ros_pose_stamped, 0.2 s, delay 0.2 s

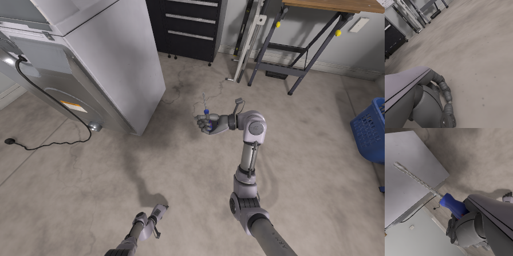R 530 -9 695, 5 94 33, 16 31 -94, 0, tips 19 63 106, 21 39 65, 5 38 65, -11 33 58, -27 36 53. L 168 210 -3, 0 0 -100, -87 50 0, 0, tips 16 -37 107, 22 -54 109, 5 -44 68, -11 -40 61, -27 -37 55. Base. Head 0 60. Camera 227 0 1127, 50 0 -87, 0 -100 0
right_pose: {position: {x: 0.5296, y: -0.0086, z: 0.6949}, orientation: {x: -0.580, y: -0.026, z: -0.080, w: 0.810}}
right_gripper: {position: 0.0000}
right_thumb: {thumb_x: 0.0189, thumb_y: 0.0634, thumb_z: 0.1061}
right_index: {index_x: 0.0214, index_y: 0.0390, index_z: 0.0649}
right_middle: {middle_x: 0.0050, middle_y: 0.0384, middle_z: 0.0649}
right_ring: {ring_x: -0.0108, ring_y: 0.0328, ring_z: 0.0582}
right_little: {little_x: -0.0268, little_y: 0.0356, little_z: 0.0527}
left_pose: {position: {x: 0.1678, y: 0.2101, z: -0.0031}, orientation: {x: -0.499, y: 0.866, z: 0.000, w: 0.001}}
left_gripper: {position: 0.0000}
left_thumb: {thumb_x: 0.0155, thumb_y: -0.0370, thumb_z: 0.1074}
left_index: {index_x: 0.0215, index_y: -0.0544, index_z: 0.1088}
left_middle: {middle_x: 0.0050, middle_y: -0.0435, middle_z: 0.0683}
left_ring: {ring_x: -0.0114, ring_y: -0.0403, ring_z: 0.0606}
left_little: {little_x: -0.0271, little_y: -0.0374, little_z: 0.0549}
base: {forward: 0.0000, left: 0.0000, turn_left: 0.000}
head: {pan: 0.001, tilt: 1.046}

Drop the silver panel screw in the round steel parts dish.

right_pose: {position: {x: 0.5291, y: -0.0084, z: 0.6949}, orientation: {x: -0.580, y: -0.026, z: -0.080, w: 0.810}}
right_gripper: {position: 0.0004}
right_thumb: {thumb_x: 0.0253, thumb_y: 0.0840, thumb_z: 0.0875}
right_index: {index_x: 0.0208, index_y: 0.0351, index_z: 0.0641}
right_middle: {middle_x: 0.0050, middle_y: 0.0422, middle_z: 0.0602}
right_ring: {ring_x: -0.0108, ring_y: 0.0343, ring_z: 0.0565}
right_little: {little_x: -0.0267, little_y: 0.0368, little_z: 0.0519}
left_pose: {position: {x: 0.1668, y: 0.2103, z: 0.0019}, orientation: {x: -0.499, y: 0.866, z: 0.000, w: 0.001}}
left_thumb: {thumb_x: 0.0158, thumb_y: -0.0398, thumb_z: 0.1070}
left_index: {index_x: 0.0216, index_y: -0.0521, index_z: 0.1080}
left_middle: {middle_x: 0.0050, middle_y: -0.0435, middle_z: 0.0653}
left_ring: {ring_x: -0.0115, ring_y: -0.0417, ring_z: 0.0577}
left_little: {little_x: -0.0271, little_y: -0.0384, little_z: 0.0532}
base: {forward: -0.0001, left: 0.0001, turn_left: 0.000}
head: {pan: 0.001, tilt: 1.045}
